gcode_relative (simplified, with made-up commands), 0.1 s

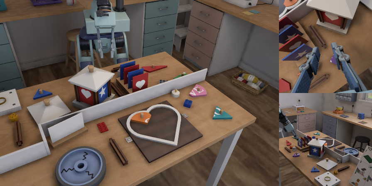R 495 -36 153, 52 -6 -85, -9 -100 1, 33. Base. Camera 1454 -147 674, -75 22 -62, 25 97 4

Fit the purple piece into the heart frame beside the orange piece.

G91 G1 X-10.1 Y-7.5 Z-16.6
